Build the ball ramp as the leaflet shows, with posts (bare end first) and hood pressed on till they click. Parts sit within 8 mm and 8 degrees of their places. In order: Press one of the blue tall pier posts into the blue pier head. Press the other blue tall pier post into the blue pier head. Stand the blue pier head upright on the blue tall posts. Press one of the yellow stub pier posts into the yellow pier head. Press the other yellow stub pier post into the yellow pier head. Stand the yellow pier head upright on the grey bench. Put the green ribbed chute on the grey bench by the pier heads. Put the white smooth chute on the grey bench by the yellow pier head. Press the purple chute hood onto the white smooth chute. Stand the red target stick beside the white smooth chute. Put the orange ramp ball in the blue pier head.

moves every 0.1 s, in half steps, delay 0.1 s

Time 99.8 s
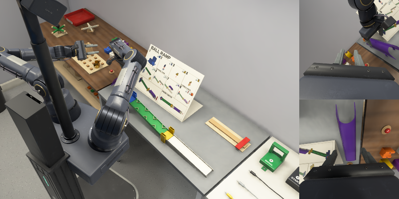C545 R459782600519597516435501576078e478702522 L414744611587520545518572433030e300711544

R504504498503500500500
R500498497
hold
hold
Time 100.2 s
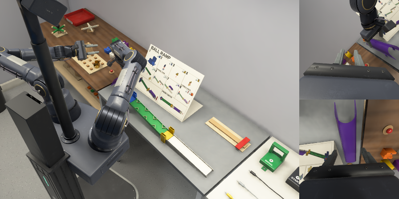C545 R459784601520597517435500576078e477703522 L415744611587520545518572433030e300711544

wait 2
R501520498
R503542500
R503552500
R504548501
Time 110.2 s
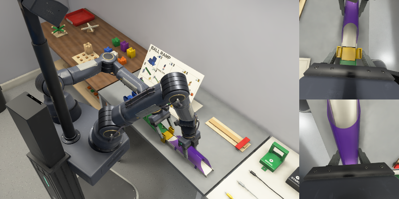C545 R546795451512598486575500567053e517666435 L519792482541579454425500433073e436731558

hold
hold
R498498499500500500520 L497498500500500500517
hold
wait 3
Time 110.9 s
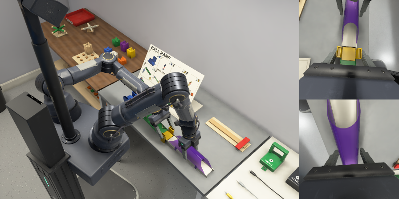C545 R546795451512598486575500567074e517666434 L519792482541579454425500433077e436731558

hold
R497494500 L497492500
R496476502 L493470505
R497456503500502500470 L485448511500498500500
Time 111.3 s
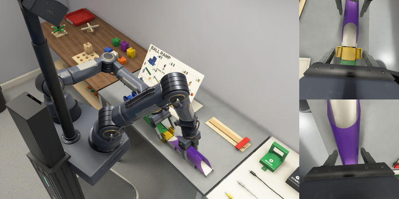C545 R546794451512598486575500567073e517666434 L519791482541579454425500433090e436731558

R499436504503504500500 L468430525500494500500
R510424506510510498500 L447422539502490501500
R533426510524524497500 L430422553503486503500
R552438513534536498500 L423430558503484503500e431446551
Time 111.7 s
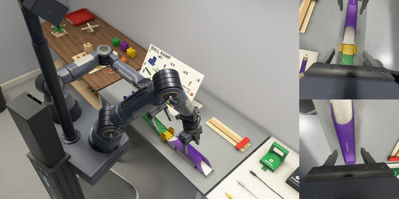C545 R547782452512599489577497564073e508658430 L512778487542580457429500430090e430720565

R561460516540542497500 L431442551502486504500e432456544
R561478516540542497500 L449458538500488503500e449464528
R563488516540542497500 L473478519
R565490514538540496500
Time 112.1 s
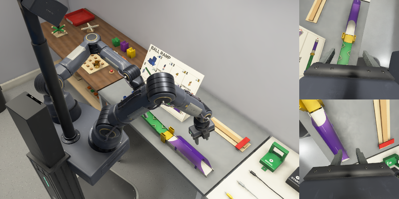C545 R560772456514598512592482535043e505657422 L498765498545581463437500423090e416709575

R563494513538540496500
R563494513541542496500
R560494513539542494500 L496498499
R562494511538542496500e517546454
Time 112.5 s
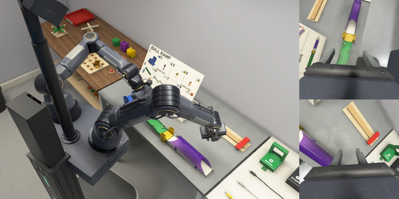C545 R575771459524591535597475498043e509664414 L498764499545581463437500422090e415709575

R563494513538540496500
R566498510541542496500
R564502508538542496500
R563510507538540496500
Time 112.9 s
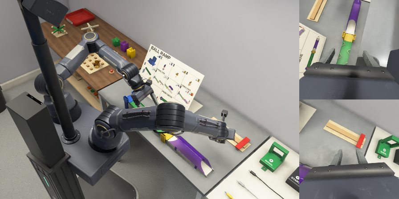C545 R589771462540577550589479461043e513674404 L497764499545581463437500422090e415709575

R566526510539542494500
R560546507536540495500
R550570507530532497500
R540580509523522498500
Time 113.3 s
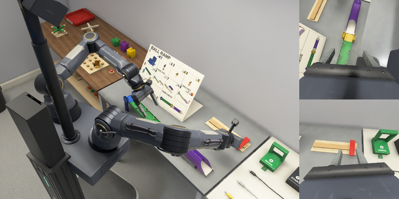C545 R604777463558561554572493431043e518695395 L497764499545581463437500422090e415709575

R525564511511512499500
R509538511503504497500
R501516508
hold
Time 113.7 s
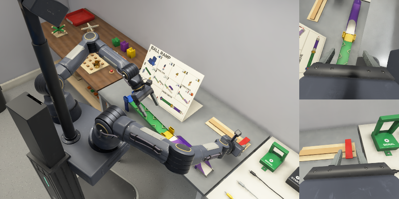C545 R611791465565555553564500423043e522716392 L497764499545581463437500422090e415709575

hold
hold
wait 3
R502518507502500501500
R506538511502498501500
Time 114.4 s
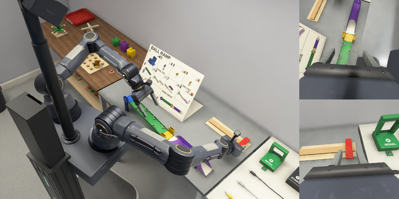C545 R611791465565555553564499423043e522717392 L497764499545581463437500422090e415709575

R505534510
R502516504500500500460
R499504502500500500460
R497500500500500500460
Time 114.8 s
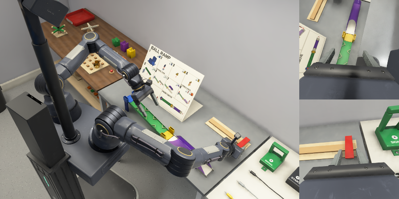C545 R613798467564555554564500424043e523723394 L497764499545581463437500422090e415709575

R497498500500500500464
hold
hold
R496494499 L496498505500500500462
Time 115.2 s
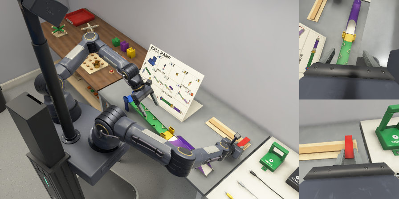C545 R613798467564555554565501424027e523723395 L497764499545581463437500422090e415709575

R494474495 L491498529502496501500
R489452488496498499500 L483498559502490501500
R478440465482486500500 L473500588500486503500
R469438441466474502500 L466500609502482504500
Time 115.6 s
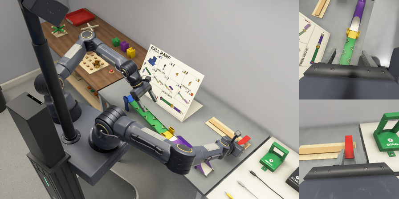C545 R611792465563556554566498425027e523717394 L495764508546582466441499419075e410708578

R467440426456468504500 L463500619502480504500e416502530
R465444419452466503500e478380537 L464500620502480504500e418508524
R464448416449464503500 L466500621502480504500
R464450413451464505500 L466500619502480504500
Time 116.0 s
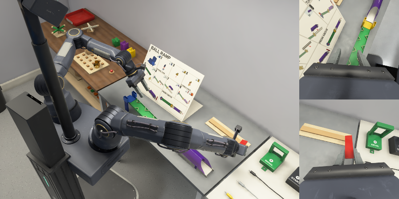C545 R604780449549574545582478447027e519689399 L488764534548583474454498411052e392709584

R465452419451466505500 L466500619502480504500
R464458423449464503500 L466498621502480504500
R462470437449464503500 L464500623502480504500e446508504
R460484449451464505500 L466500621502480504500e453510502
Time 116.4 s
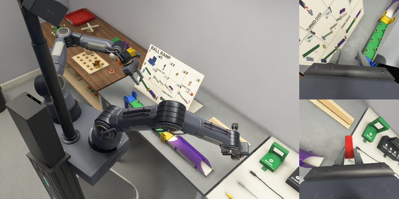C545 R596770432537589526592467482027e513672407 L481764561549585482468498405052e376708586

R456494462451464505500 L467504620502482504500e465512501
R454502473452466503500 L471508618502482504500
R455510482451466502500 L477516621502482504500
R455516487449464503500 L483526620502482504500
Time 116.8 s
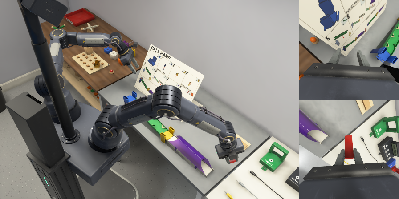C545 R587770424531595501593469519027e510664415 L474766588548587489482498402052e368711586

R454518492449464503500e502486552 L490536618503484503500
R453520496452466503500 L496542614503486503500
R454522497452466503500 L502544610503484503500
R457524497455468503500 L512544608503484503500
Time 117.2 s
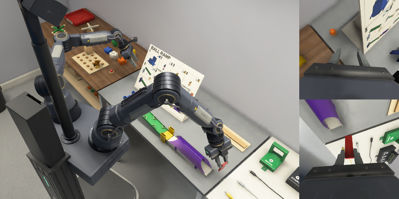C545 R577775423532591474584485552027e510660427 L472774614547588495494498400052e371717587

R469528499466476502500 L543544585502484504500
R483530498480484501500 L576542556502482504500
R491520498492492501500 L596536515505484504500
R496506499497498500500 L591532487504488501500
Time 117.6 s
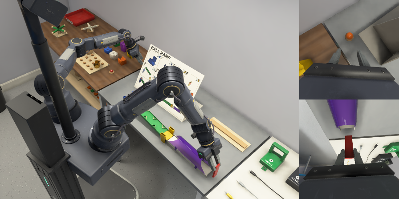C545 R572781423536584460574500567027e514662437 L484784631544590501506498400052e391724585

L564532484503494500500
L528532492
L507520498
hold
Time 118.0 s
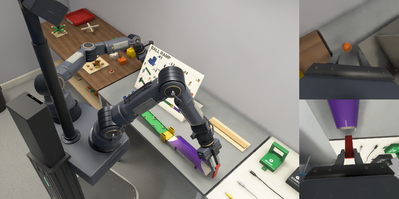C545 R572781423536584460574500567027e514662438 L495792629544590504510499400052e407729580

hold
R498498499
hold
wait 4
R497498497 L498498496
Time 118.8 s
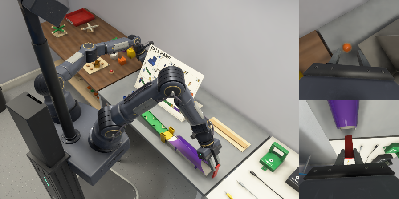C545 R572781423536584460574500567027e514663438 L495792629544590504510500400052e407729580

hold
hold
hold
R497510503500502500500
R496520505498502499500
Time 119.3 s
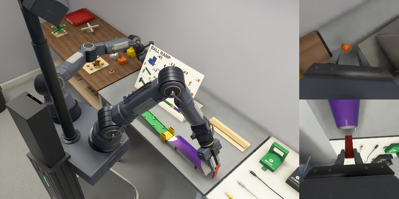C545 R572781422536584460574500567027e514662438 L496792628544590504510500400052e407729580

R497518503
R497510500
hold
hold
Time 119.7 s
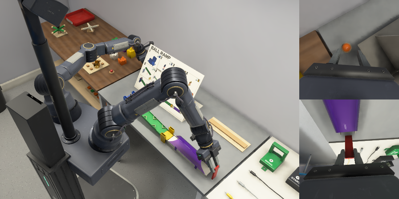C545 R571785423536584459575500567027e517665440 L496792628544590504510500400052e407729580

L509506511502498489500
L520516520503496476500
L517530514503496481500
L509534505
